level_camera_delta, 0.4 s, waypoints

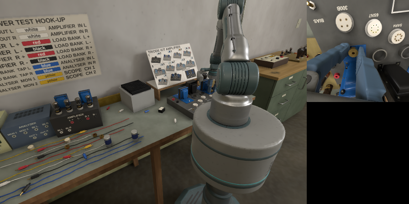R 406 535 1087, -6 100 -1, -98 -6 -17, 24. Base. Camera 589, -3 49 87, 100 7 0

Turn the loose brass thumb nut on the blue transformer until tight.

R504500509501600501489
